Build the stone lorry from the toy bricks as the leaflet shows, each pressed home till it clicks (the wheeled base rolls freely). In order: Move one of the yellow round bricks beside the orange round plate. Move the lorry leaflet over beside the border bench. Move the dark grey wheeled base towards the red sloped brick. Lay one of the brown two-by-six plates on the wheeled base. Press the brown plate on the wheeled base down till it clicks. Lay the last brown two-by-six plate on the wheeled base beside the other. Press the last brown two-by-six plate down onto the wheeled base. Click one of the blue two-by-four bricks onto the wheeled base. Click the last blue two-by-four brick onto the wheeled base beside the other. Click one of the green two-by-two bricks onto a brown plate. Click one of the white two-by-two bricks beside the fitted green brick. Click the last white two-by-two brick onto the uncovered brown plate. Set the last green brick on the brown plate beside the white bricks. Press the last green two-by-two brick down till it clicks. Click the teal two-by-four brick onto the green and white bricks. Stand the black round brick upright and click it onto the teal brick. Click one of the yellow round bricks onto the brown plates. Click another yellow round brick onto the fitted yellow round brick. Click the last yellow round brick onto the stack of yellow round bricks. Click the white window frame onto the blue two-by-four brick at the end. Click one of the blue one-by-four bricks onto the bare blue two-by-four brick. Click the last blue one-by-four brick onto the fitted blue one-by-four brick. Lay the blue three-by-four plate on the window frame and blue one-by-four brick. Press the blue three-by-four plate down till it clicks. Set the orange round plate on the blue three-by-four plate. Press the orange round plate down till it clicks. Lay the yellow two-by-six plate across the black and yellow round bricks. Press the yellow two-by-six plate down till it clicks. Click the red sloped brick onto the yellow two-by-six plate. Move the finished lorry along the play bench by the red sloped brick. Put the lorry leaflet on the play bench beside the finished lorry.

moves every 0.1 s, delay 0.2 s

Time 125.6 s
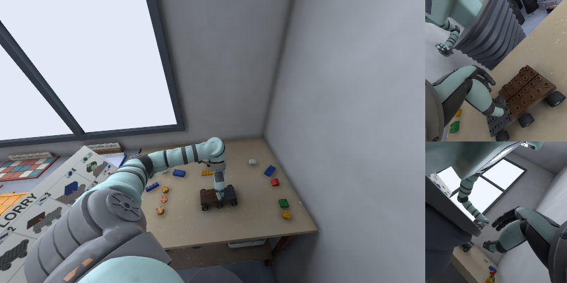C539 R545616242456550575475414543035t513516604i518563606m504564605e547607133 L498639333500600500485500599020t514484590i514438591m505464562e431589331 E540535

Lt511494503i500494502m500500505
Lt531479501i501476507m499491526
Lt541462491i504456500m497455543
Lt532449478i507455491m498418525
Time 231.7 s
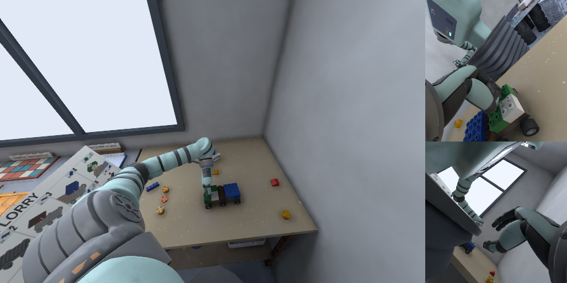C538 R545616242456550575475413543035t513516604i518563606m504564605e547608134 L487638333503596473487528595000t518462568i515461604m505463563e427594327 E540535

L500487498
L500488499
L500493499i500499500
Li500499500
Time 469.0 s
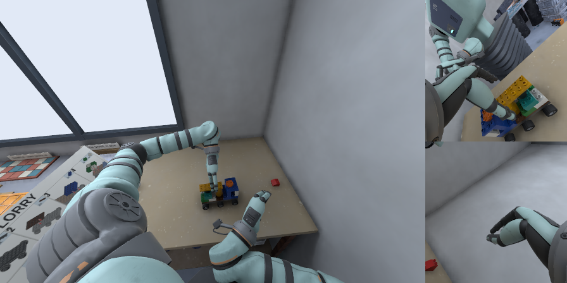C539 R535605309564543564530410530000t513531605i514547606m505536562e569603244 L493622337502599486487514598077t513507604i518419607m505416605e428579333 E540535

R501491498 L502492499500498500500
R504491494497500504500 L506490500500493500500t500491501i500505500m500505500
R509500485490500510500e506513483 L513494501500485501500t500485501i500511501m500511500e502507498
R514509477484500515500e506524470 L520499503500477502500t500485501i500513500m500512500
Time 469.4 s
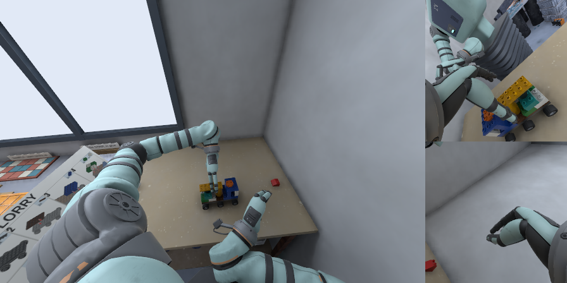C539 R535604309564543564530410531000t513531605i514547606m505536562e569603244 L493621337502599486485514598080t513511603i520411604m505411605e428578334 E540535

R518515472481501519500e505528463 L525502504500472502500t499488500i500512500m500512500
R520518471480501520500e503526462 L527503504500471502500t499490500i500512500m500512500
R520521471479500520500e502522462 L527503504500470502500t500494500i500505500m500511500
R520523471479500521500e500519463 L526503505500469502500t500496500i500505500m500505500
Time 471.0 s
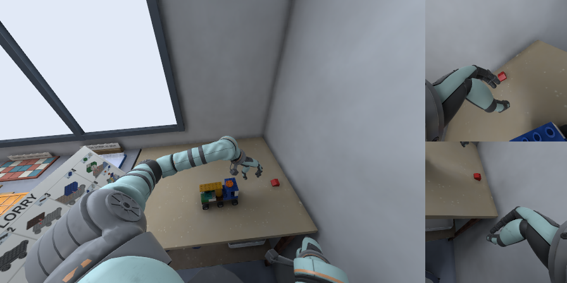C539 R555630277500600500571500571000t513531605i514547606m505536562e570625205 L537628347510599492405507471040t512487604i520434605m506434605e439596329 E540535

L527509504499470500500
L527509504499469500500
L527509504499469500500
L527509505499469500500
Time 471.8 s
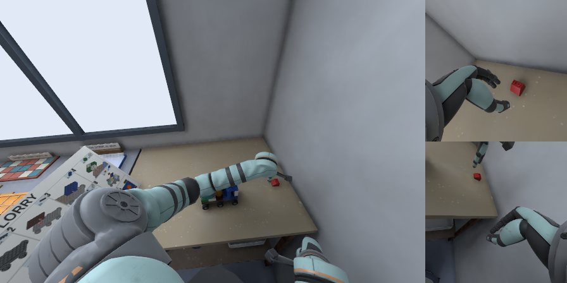C539 R555630277500600500571500571000t513531605i514547606m505536562e570625205 L560638352515599496467502406041t512487604i520434605m506434605e474609317 E540535

L511510501500487500500
L503509499501495500500
L500504499501498500500
hold
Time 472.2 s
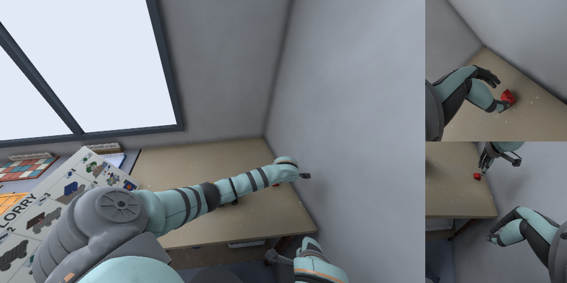C539 R554630277500600500571500571000t513531605i514547606m505536562e569625205 L568643354516599499498499400041t512487604i520434605m506434605e488607311 E540535

hold
hold
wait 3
R499499500 L499498500
hold
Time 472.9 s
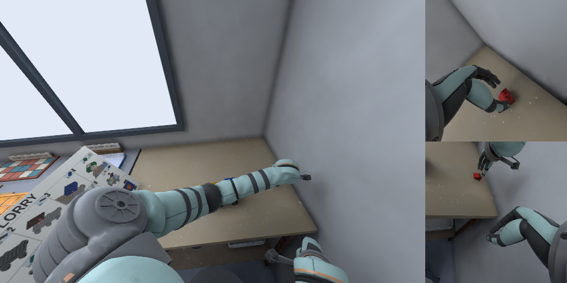C539 R554630277500600500571500571000t513531605i514547606m505536562e570625205 L569644354516599500500500400041t512487604i520434605m506434605e489607310 E540535

hold
L498501499
L498505499
L498510499
L498513499
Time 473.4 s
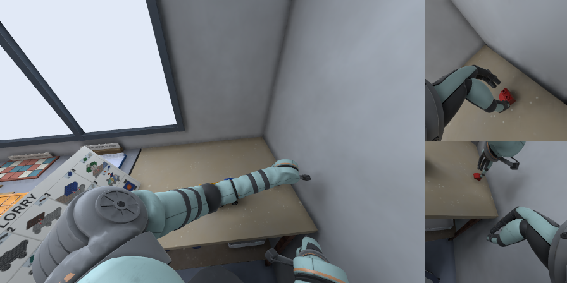C539 R554630277500600500571500571000t513531605i514547606m505536562e570625205 L569645354516599500500500400041t512487604i520434605m506434605e489607310 E540535

L499511499
L500507499
L500503499
L499500499
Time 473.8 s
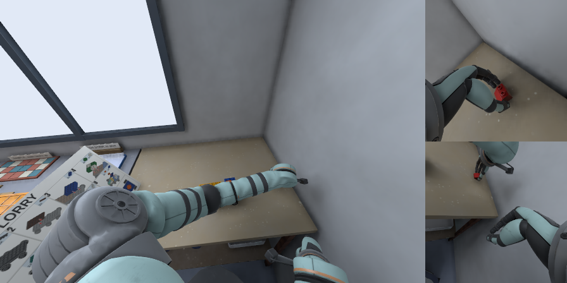C539 R554630277500600500571500571000t513531605i514547606m505536562e570625205 L568650354516599500500500400041t512487604i520434605m506434605e489608310 E540535

hold
Lt500497500i500503500m500502500
Lt500495500i500505500m500505500
hold
Lt500496500i500505500m500505500
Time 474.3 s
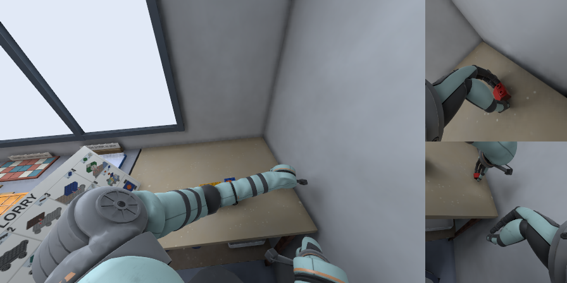C539 R554630277500600500571500571000t513531605i514547606m505536562e570625205 L568651354516599500500500400040t512487604i520434605m506434605e489608310 E540535

Lt500496500i500504500m500504500
Li500504500m500504500
Lt500501500i500499500m500502500
Lt501490498i500504499m500504499
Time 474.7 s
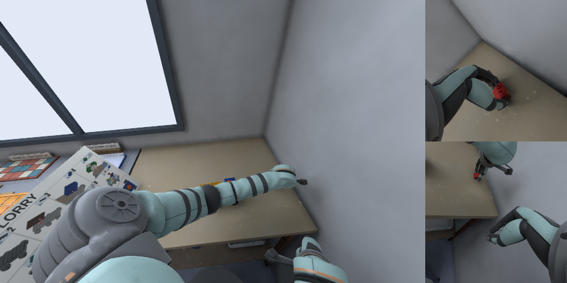C539 R554630277500600500571500571000t513531605i514547606m505536562e570625205 L568651354516599500500500400029t513482604i520440605m506440605e489608310 E540535

Lt502478494i499510498m499509497
Lt503470490i498514496m499513495
Lt503473490i498514496
Lt503472490i498516495m500515494
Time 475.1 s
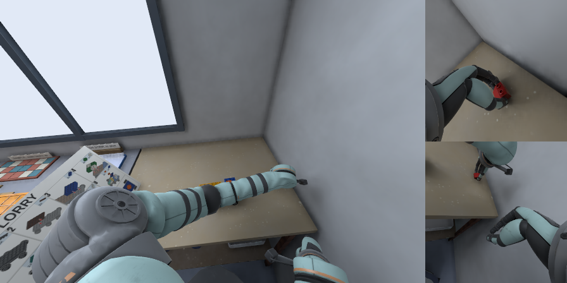C539 R554630277500600500571500571000t513531605i514547606m505536562e570625205 L568651354516599500500500400026t513480604i520441605m505441605e489608310 E540535

hold
hold
hold
L499492499e501496504
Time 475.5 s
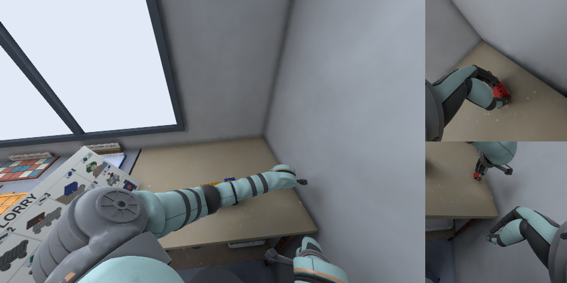C539 R554630277500600500571500571000t513531605i514547606m505536562e570625205 L568651354516599500500500400025t513480604i519442605m506442605e489608310 E540535

L497484499e499497504
L487476496500499500500e490505501
L474472493500498500500
L463472490500498500500
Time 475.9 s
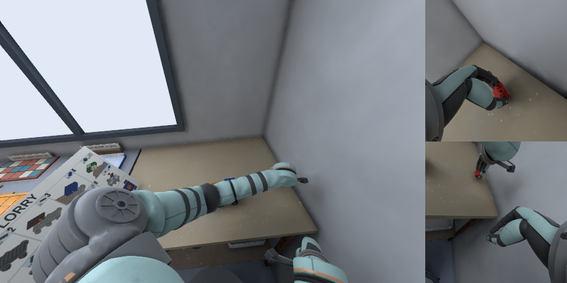C539 R554630277500600500571500571000t513531605i514547606m505536562e570625205 L568648354516599500500500400025t513480604i519442605m506442605e488607311 E540535

L455474489500498500500
L451475488500498501500
L451476488500497501500e474517484
L451477488500497501500e476516482
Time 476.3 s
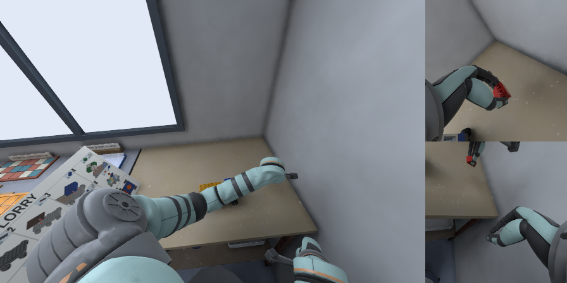C539 R554630277500600500571500571000t513531605i514547606m505536562e570625205 L550636350517599501503500400025t513480604i519442605m506442605e477615307 E540535

L450479487500497501500e479515479
L449481487500497501500e480514477
R499498499 L449483487500497501500e481512476
L448484487500497501500e483511474
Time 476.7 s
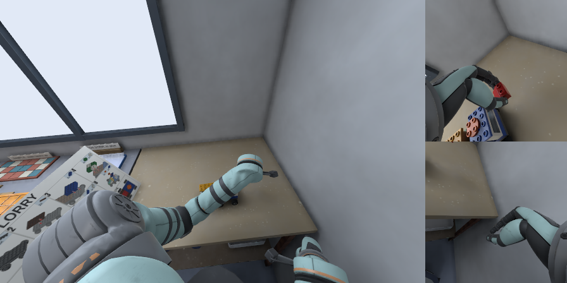C539 R555630277500600500571500571000t513531605i514547606m505536562e570625205 L531627345517599501507500400025t513480604i519442605m506442605e466622299 E540535

L449486487500497501500e484509475
L454491488e483507477
L462496490499498501500e482505482
L477504494
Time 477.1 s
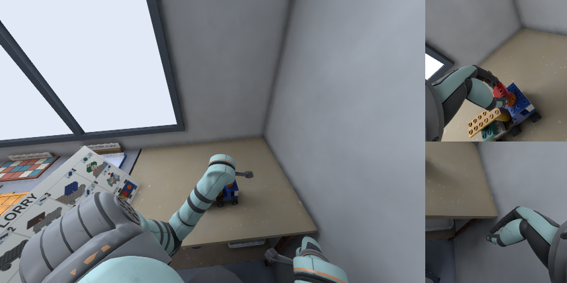C539 R555630277500600500571500571000t513531605i514547606m505536562e570625206 L509620340517599502511500401025t513480604i519442605m506442605e457627288 E540535

L491510497500499501500
L499507499
hold
L500499499
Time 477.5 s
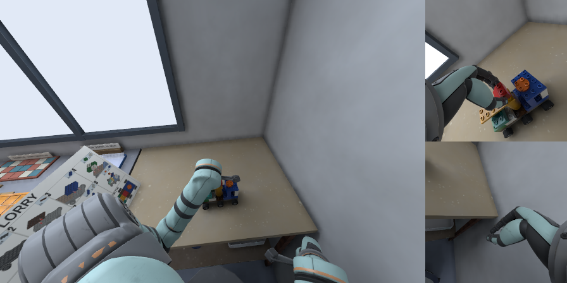C539 R555630277500600500571500571000t513531605i514547606m505536562e570625206 L499623338516599502513500401025t513480604i519442605m506442605e448628284 E540535

hold
hold
L500499498
L500500497500501500500
L500502498
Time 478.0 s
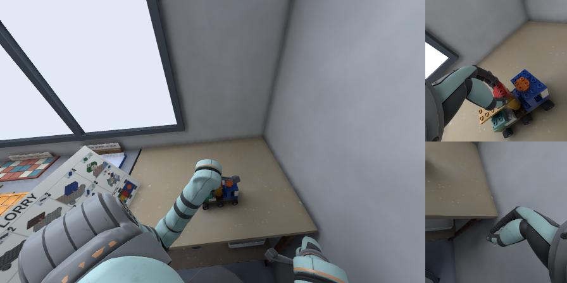C539 R555630277500600500571500571000t513531605i514547606m505536562e570625206 L499623338515599502513500401025t513480604i519442605m506442605e447628284 E540535

L499503499
L499503499
L500502499t502472489i499515496
hold
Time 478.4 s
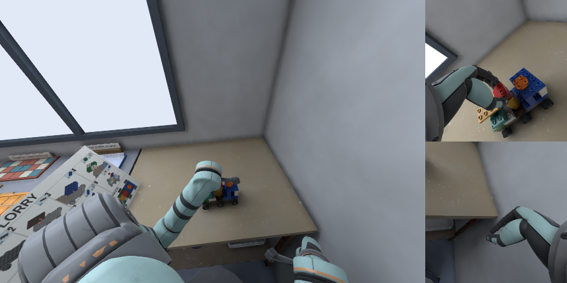C539 R555630277500600500571500571000t513531605i514547606m505536562e570625206 L499624337515599502512500401025t513480604i519442605m506442605e445628284 E540535

hold
hold
hold
hold
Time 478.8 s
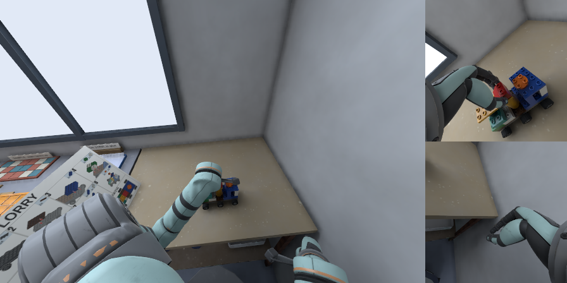C538 R555630277500600500571500571000t513531605i514547606m505536562e570625206 L499625338515599502512500401025t513480604i520442605m506442605e444628284 E540535

hold
L500500499
L500503499
L499507499
L499509499
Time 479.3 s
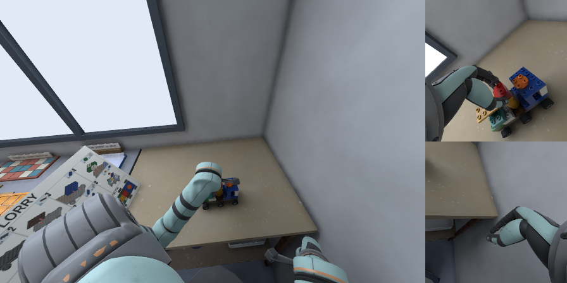C538 R555630277500600500571500571000t513531605i514547606m505536562e570625206 L499625338516599502512500401025t513480604i520442605m506442605e444628284 E540535

L500510499
hold
hold
hold
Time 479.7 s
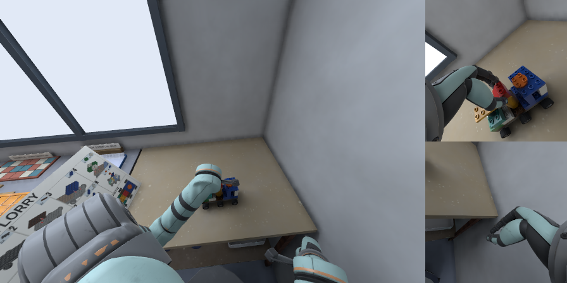C538 R555630278500600500571500571000t513531605i514547606m505536562e571625206 L499627338516599503512501401025t513479604i520441605m506441604e442628285 E540535

hold
hold
L500505499
L500502499
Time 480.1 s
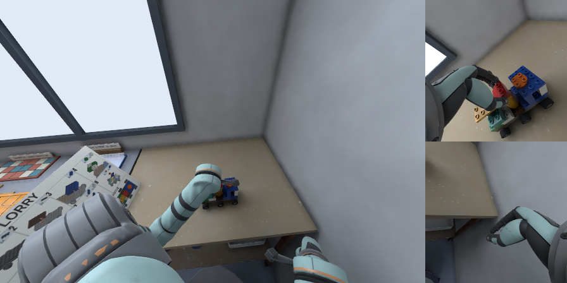C538 R555630278500600500571500571000t513531605i514547606m505536562e570625206 L498626338516599503512501401025t513479604i520441605m506441604e442628285 E540535

L501499499e499499502
L501496499500500500500e501499502
L500493499e506501500
L499490499
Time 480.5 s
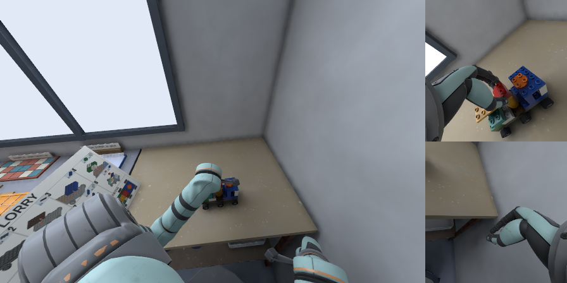C538 R555630277500600500571500571000t513531605i514547606m505536562e570625206 L499626338516599502512500401025t513479604i520441605m506441604e442628285 E540535

hold
L500495498t504472490
hold
hold
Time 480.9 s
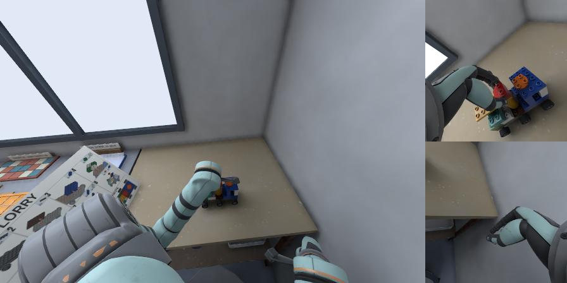C539 R555630277500600500571500571000t513531605i514547606m505536562e570625206 L498624337516599502512500401025t512479604i520442605m506441605e445628284 E540535

hold
L499498503
L499498507
L498498513
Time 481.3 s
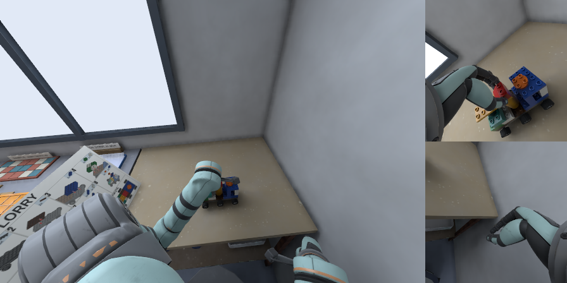C539 R555630277500600500571500571000t513531605i514547606m505536562e570625205 L499623337516599502512500401025t513480604i520442605m506442605e445628284 E540535

L497497520
L496496527
L496497532e491489526
L495497535
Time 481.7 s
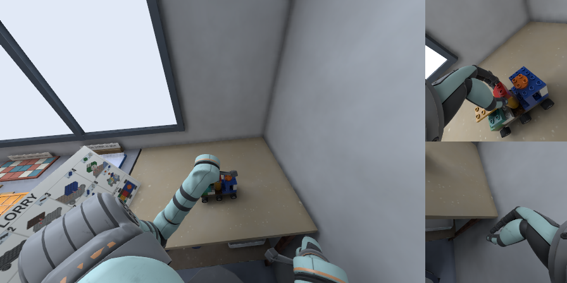C539 R555630277500600500571500571000t513531605i514547606m505536562e570625206 L498623344516599502512500401025t513480604i520442605m506442605e445627289 E540535

L495497535
L495497536
L495496536
L495496535
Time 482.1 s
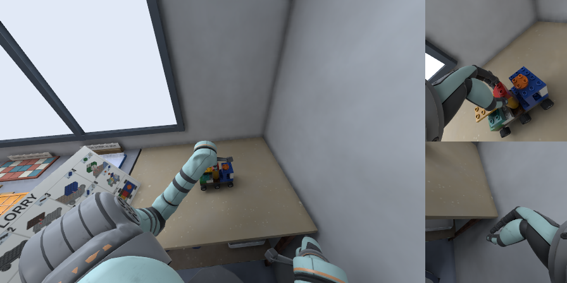C539 R555630277500600500571500571000t513531605i514547606m505536562e570625205 L496623361516599502512500401025t513480604i520442605m506442605e442622299 E540535

L495497534
L496497531
L496497527
L497500519
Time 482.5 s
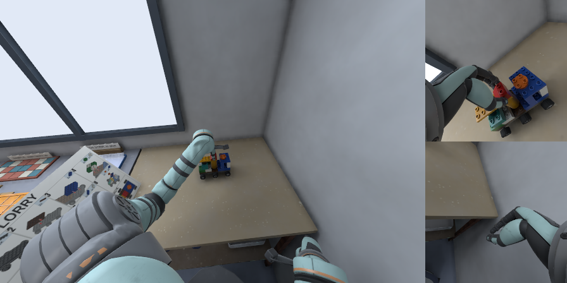C539 R555630277500600500571500571000t513531605i514547606m505536562e570625205 L494623377516599502512500401025t513480604i520442605m506442605e440616309 E540535

L499503511
L500504504
L500504500e495499500
L500502498
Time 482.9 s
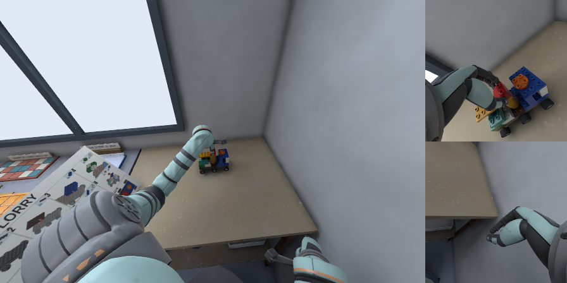C539 R555630277500600500571500571000t513531605i514547606m505536562e570625205 L493624385516599502512500401025t513480604i520442605m506442605e440613313 E540535

hold
L500498498
hold
hold
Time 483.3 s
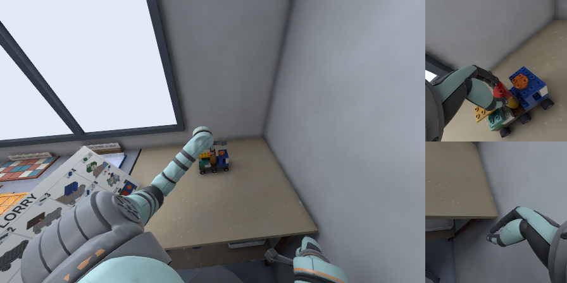C539 R555630277500600500571500571000t513531605i514547606m505536562e570625205 L493626385516599502512500401025t513480604i520442605m506442605e439612314 E540535

Lt502485496i499507498m499507498
Lt500501500i500501500m500501500
Li500499500m500499500
Lt500501500i500499500m500499500
Lt500501500i500498500m500498500
Lt500502500i500498500m500498500
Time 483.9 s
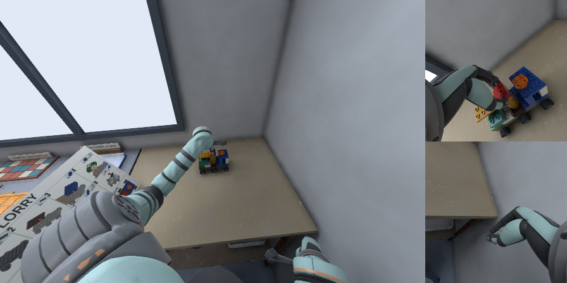C539 R555630277500600500571500571000t513531605i514547606m505536562e570625205 L493626385516599502512500401029t513482604i521440606m506440605e439612314 E540535

Lt500508500i500492500m500491500
Lt500510500i500490500m499489500
Lm499492500
Lt500504500i499496500m499498500
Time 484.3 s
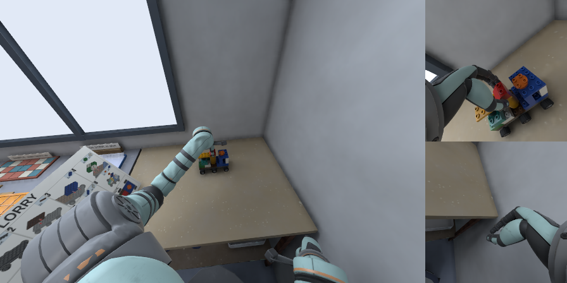C539 R555630277500600500571500571000t513531605i514547606m505536562e570625205 L493626385516599502512500401035t513485604i521437606m506436605e439612314 E540535

hold
hold
L500495499
L500490499
L499481497
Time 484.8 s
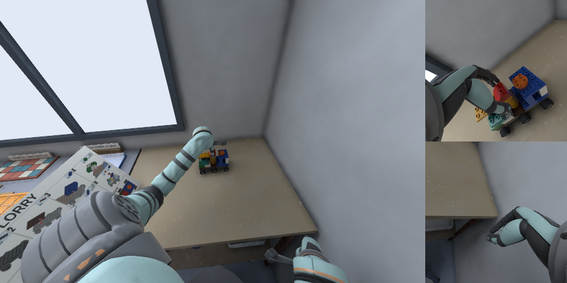C539 R555630277500600500571500571000t513531605i514547606m505536562e570625205 L493626385516599502512500401050t512492604i520429606m505430605e439612314 E540535

L498470493
L496465488
L493466482
L492472481
